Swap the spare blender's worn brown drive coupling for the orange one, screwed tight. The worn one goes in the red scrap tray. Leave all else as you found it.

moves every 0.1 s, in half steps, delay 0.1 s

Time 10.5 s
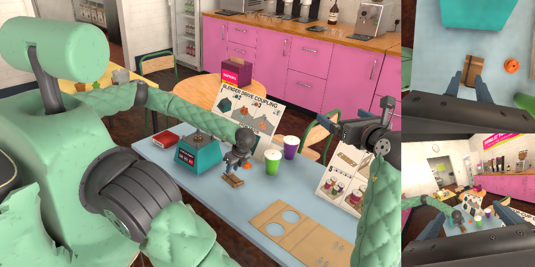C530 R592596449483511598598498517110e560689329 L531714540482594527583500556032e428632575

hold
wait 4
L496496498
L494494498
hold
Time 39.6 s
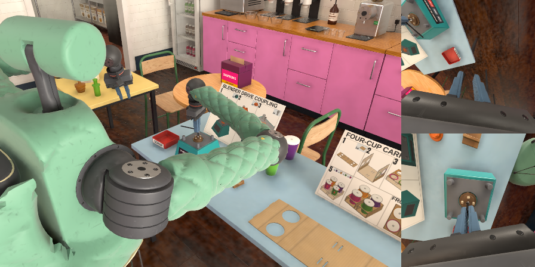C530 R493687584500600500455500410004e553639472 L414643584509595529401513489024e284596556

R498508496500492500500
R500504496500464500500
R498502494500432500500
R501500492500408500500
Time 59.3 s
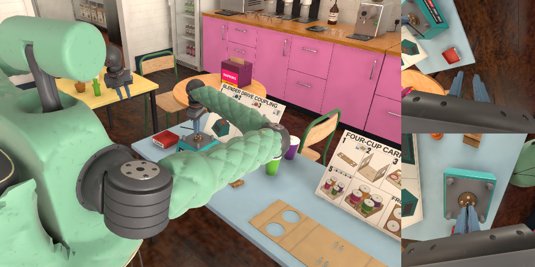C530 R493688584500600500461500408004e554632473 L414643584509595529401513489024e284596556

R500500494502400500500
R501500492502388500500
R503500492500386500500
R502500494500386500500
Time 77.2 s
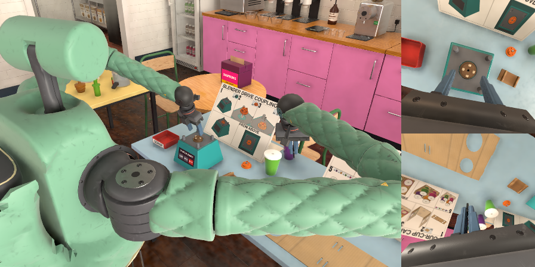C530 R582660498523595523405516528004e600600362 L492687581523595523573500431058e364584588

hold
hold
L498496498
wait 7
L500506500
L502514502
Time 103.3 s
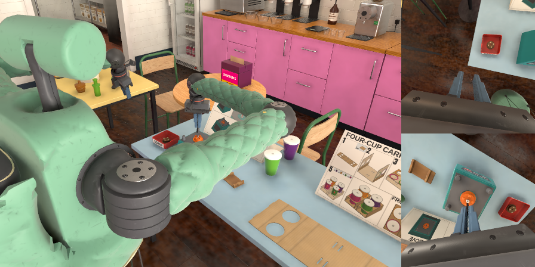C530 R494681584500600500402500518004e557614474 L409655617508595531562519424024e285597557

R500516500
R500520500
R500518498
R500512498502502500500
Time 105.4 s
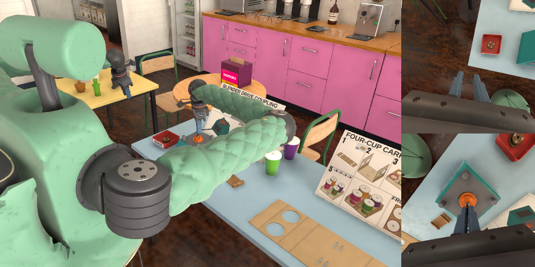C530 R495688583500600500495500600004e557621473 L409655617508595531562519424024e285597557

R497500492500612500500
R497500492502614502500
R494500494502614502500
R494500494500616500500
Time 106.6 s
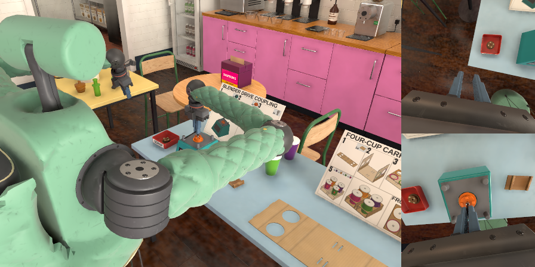C530 R493688582500600500568500427004e556630472 L409655617508595531562519424024e285597557

R498500502502614500500
R500500502500616502500
R500500502500612502500
R500498502500592500500
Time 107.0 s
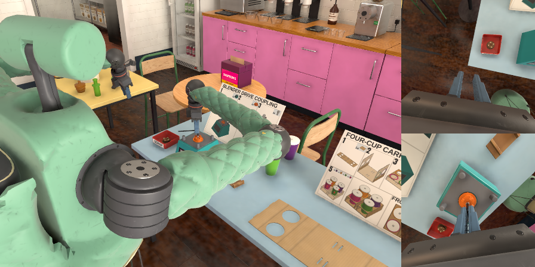C530 R493688583500600500493500400004e554634472 L409655617508595531562519424024e285597557

R500496500500564500500
R500490498
R500486498502494500500
R498484496502452500500
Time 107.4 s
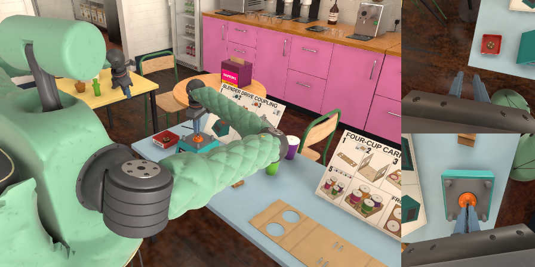C530 R493688584500600500448500415004e553637472 L409655617508595531562519424024e285597557

R498490494500416500500
R499494492500398500500
R501496492500388500500
R503496492500388500500
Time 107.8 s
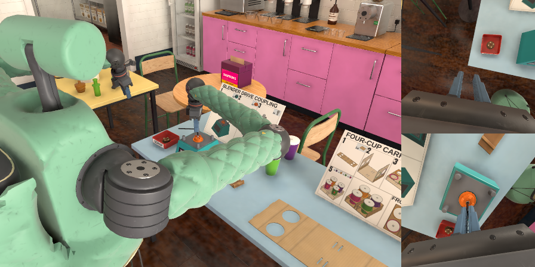C530 R492686583500600500497500400004e555633472 L409655617508595531562519424024e285597557

R503498492500390500500
R505496492500388500500
R505496492502388500500
R504496494500386500500
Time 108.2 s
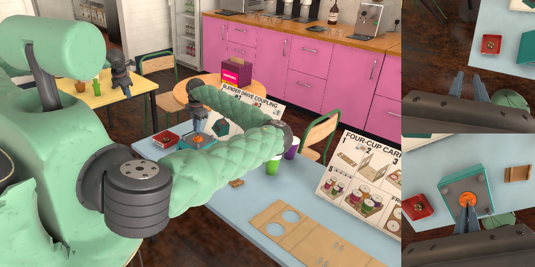C530 R493686582500600500570500429004e556629472 L409655617508595531562519424024e285597557

R504496494500388500500
R504494496500388500500
R504498498500388500500
R504496498500386500500
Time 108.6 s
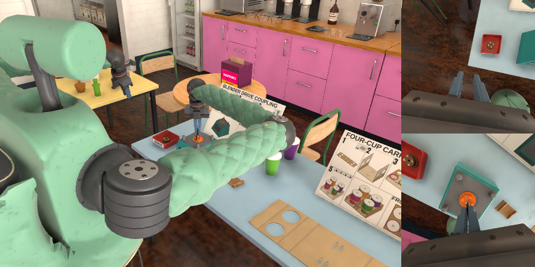C530 R494686582500600500600500502004e558625472 L409655617508595531562519424024e285597557

R504496498500388500500
R506496500500388500500
R504496502500388500500
R502496502500386500500
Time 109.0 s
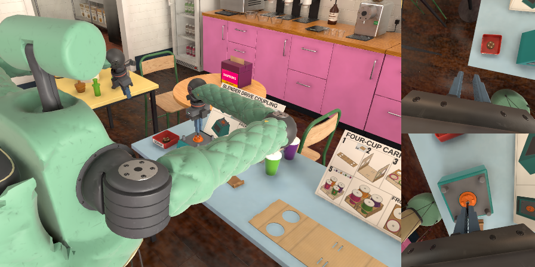C530 R495686582500600500567500575004e558622472 L409655617508595531562519424024e285597557

R500496502500388500500
R500498502500390500500
R500496502500390500500
R500496502500388500500
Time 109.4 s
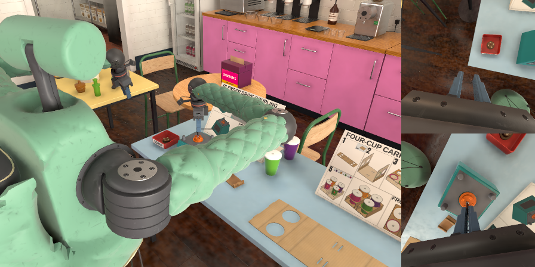C530 R495686583500600500491500600004e557619473 L409655617508595531562519424024e285597557

R498496502500388500500
R496496500500388500500
R496496500500386500500
R496496498500390500500
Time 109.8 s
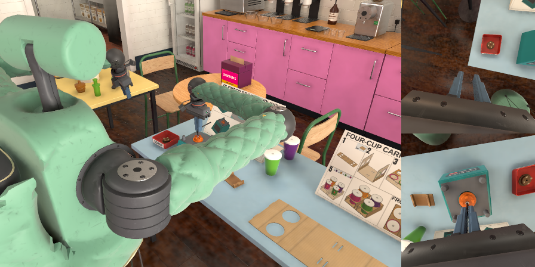C530 R495686584500600500421500562004e557617474 L409655617508595531562519424024e285597557

R496498498500408500500
R498496498500432500500
R498496498500460500500
hold
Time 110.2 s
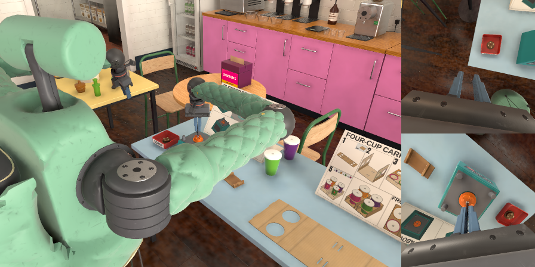C530 R494686585500600500400500499004e556616474 L409655617508595531562519424024e285597557

hold
hold
R500500496
R500502496
R500506496
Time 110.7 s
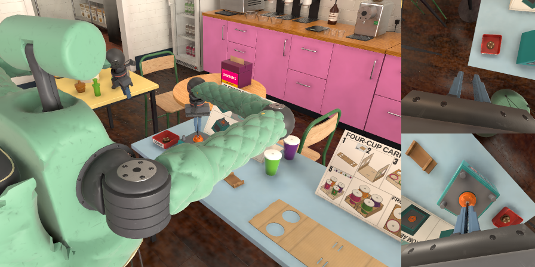C530 R494686585500600500400500493004e556616474 L409655617508595531562519424024e285597557

R500506498500506500500
R502504498500534500500
R504502496500564500500
R504500496502590500500
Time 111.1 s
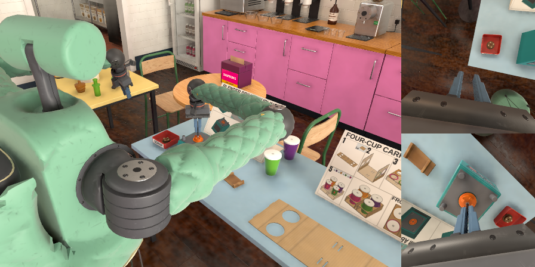C530 R494688585500600500400500503004e556617474 L409655617508595531562519424024e285597557

R504500494502608500500
R504500494500612500500
R505500492500616500500
R503500492500614500500
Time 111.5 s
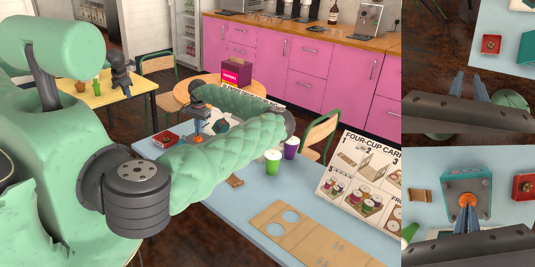C530 R495688584500600500427500568004e557618473 L409655617508595531562520424024e285597557

R503500492500616500500
R501500492500614500500
R499500492500614500500
R499500492502616500500e490530505
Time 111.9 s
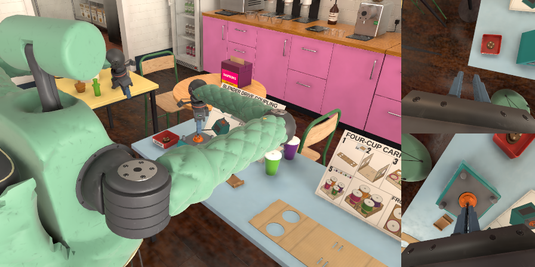C530 R495688583500600500500500600004e557620473 L409655617508595531562519424024e285597557

R497500492502614500500e490532503
R496500494502614500500e490522505
R496500494500612502500
R494500496500614502500
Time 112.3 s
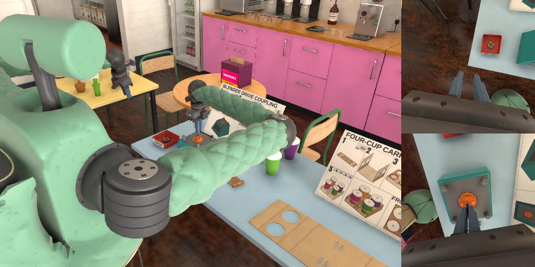C530 R495688582500600500575500567004e558624472 L409655617508595531562519424024e285597557

R494500496500614500500
R494500498500616500500
R494500498500614500500
R494500500500616500500
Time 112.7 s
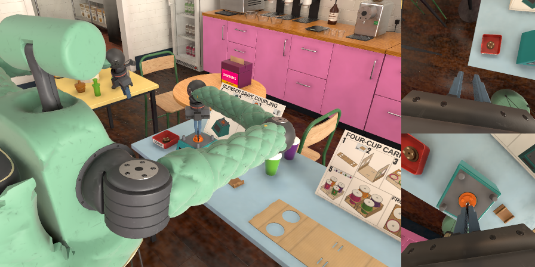C530 R494688582500600500600500491004e557627472 L409655617508595531562519424024e285597557

R496500500502614500500
R496500502502616500500
R498500502500616500500
R498500502500616500500
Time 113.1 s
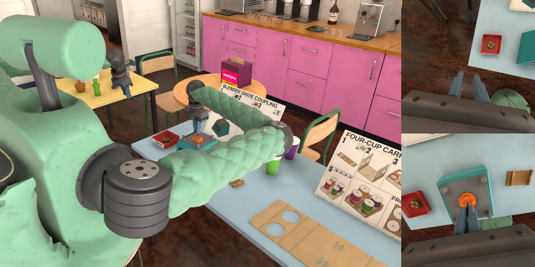C530 R493688582500600500561500421004e556631472 L409655617508595531562519424024e285597557

R500500502502616500500
R500500502502612500500e479534509
R502500502500600502500
R502498502500582502500
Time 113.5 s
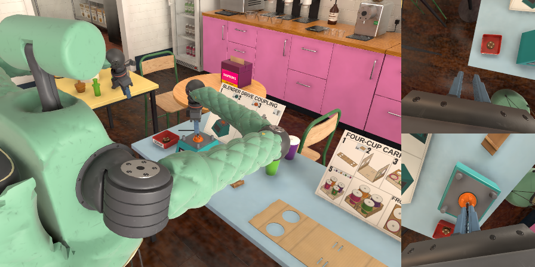C530 R493688583501600500483500402004e554635472 L409655617508595531562519424024e285597557

R500494500500548500500
R500488498502512498500
R498484496502468500500
R498486494500430500500
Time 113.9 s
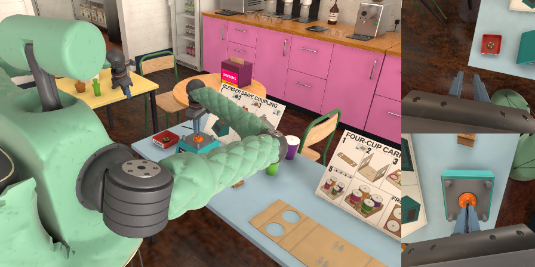C530 R493688584500600500448500414004e553638472 L409655617508595531562519424024e285597557

R499492492500402500500
R501496492500392500500
R503496492500388500500
R503496492500388500500
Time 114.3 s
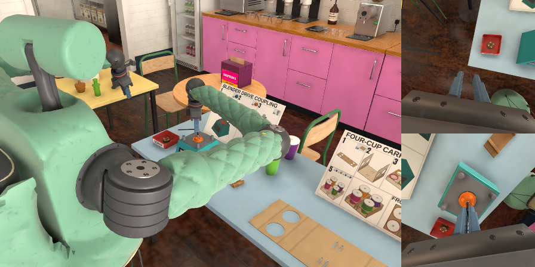C530 R493686583500600500509500400004e555633472 L409655617508595531562519424024e285597557

R503498492500386500500
R505496492500384500500
R504494494500386500500
R504496494500386500500
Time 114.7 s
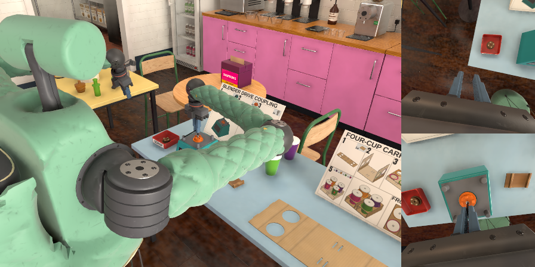C530 R493686582500600500579500438004e556629472 L409655617508595531562519424024e285597557

R504498496500386502500
R506496498500384502500
R506496498500384500500
R504496498502386500500
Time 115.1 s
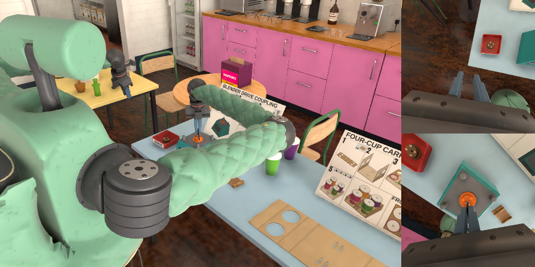C530 R494686582500600500599500517004e557625472 L409655617508595531562519424024e285597557

R504496500500388500500
R504496500500386500500
R502496502500386500500
R502496502500384500500
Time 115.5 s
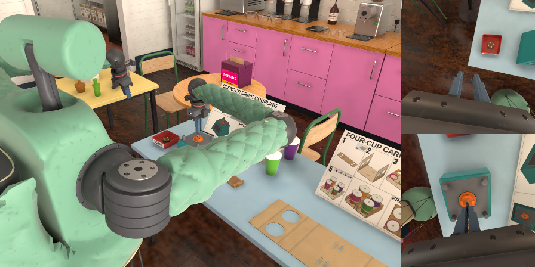C530 R495686583500600500555500583004e558622472 L409655617508595531562519424024e285597557

R500496502500386500500
R500498502500386500500
R498498502500386500500
R498496502500386500500
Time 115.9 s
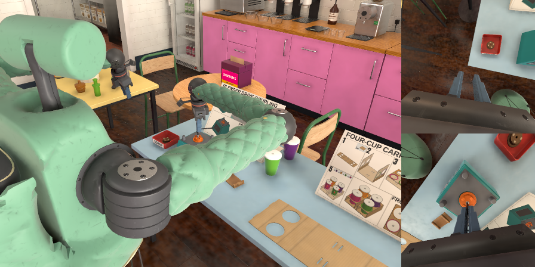C530 R495687584500600500475500597004e557619473 L409655617508595531562519424024e285597557

R496494502500386500500
R496496500500386500500
R496496498500388500500
R496498498500402500500
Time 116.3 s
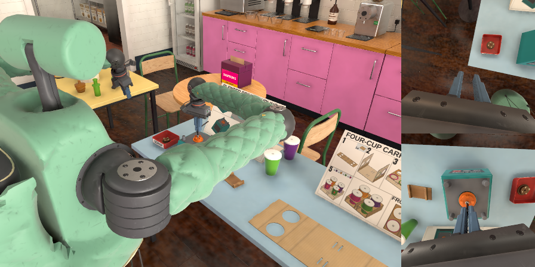C530 R494686585500600500412500547004e556617474 L409655617508595531562519424024e285597557

R496496498500424500500
R498496498500456500500
hold
hold
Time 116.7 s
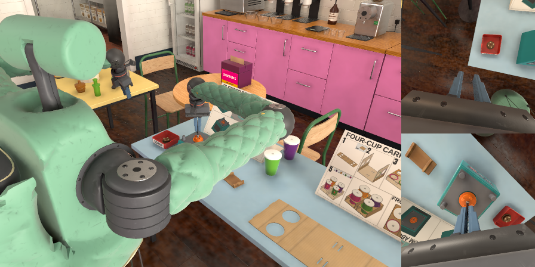C530 R494686585500600500400500494004e556616474 L409655617508595531562519424024e285597557

R500500496
R500502496
R500506496
R500508496502506500500
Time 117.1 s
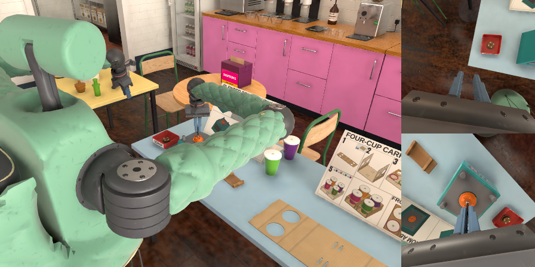C530 R494687585500600500400500493004e556616474 L409655617508595531562519424024e285597557

R500506496502530500500
R502502496500560500500
R504500496500588500500
R504500494500606502500
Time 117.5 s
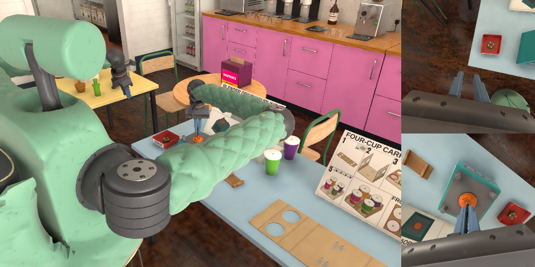C530 R494688584500600500401500515004e556617474 L409655617508595531562519424024e285597557

R504500494500614502500
R505500492500614500500
R503500492500616500500
R503500492500616500500
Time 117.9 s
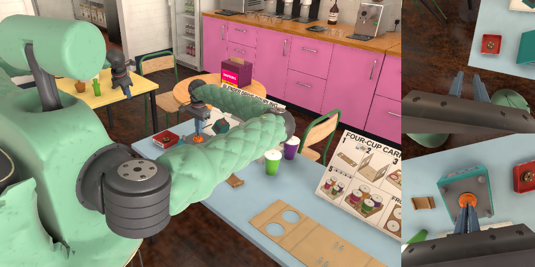C530 R495688584500600500440500580004e557619473 L409655617508595531562520424024e285597557

R501500492500616500500e490526505
R499500492500618500500
R499502492502616500500
R497502492502614500500
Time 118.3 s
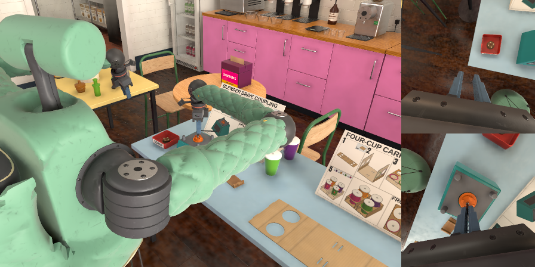C530 R495688583500600500520500598004e557622472 L409655617508595531562519424024e285597557

R497502492500616500500
R496502494500616502500
R494502494500616502500
R494502496500616500500
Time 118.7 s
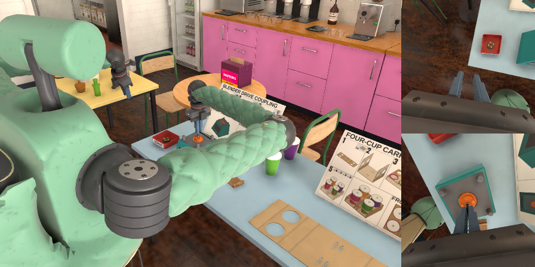C530 R495688582500600500585500552004e558625471 L409655617508595531562519424024e285597557

R494502498500616500500
R494502498500614500500
R494502500500616500500
R496502500500616500500
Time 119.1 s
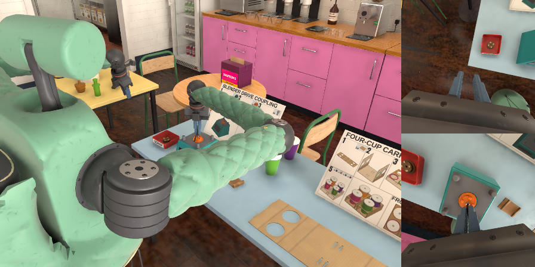C530 R494688582500600500596500473004e557628471 L409655617508595531562519424024e285597557

R496502500502616500500
R498502502502614500500
R498502502500614502500
R500502502500616502500
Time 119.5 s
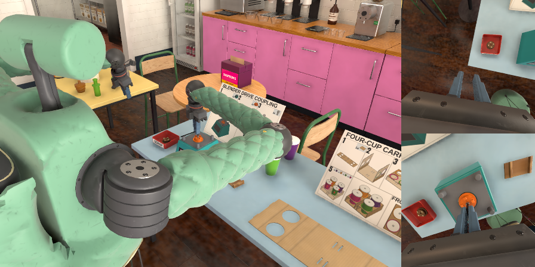C530 R493688583501600500545500411004e555632472 L409655617508595531562519424024e285597557

R500502502500614500500e477536508
R502500502500602500500
R502500500500584500500
R500494498502550500500
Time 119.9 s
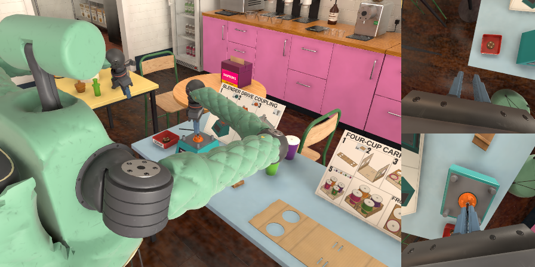C530 R493688584500600500467500406004e553638472 L409655617508595531562519424024e285597557

R500488498502516500500
R498486496500470500500
R498486494500430500500
R499492492500404500500
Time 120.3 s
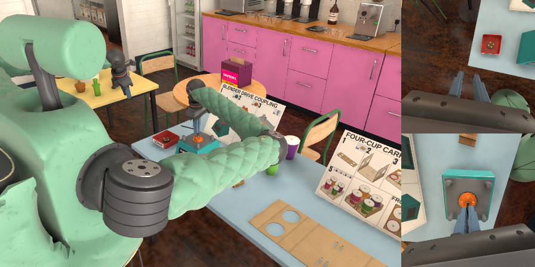C530 R493687584500600500455500411004e553638472 L409655617508595531562519424024e285597557

R501496492500392500500
R503498492500388500500
R503496492500388500500
R503494492500388500500
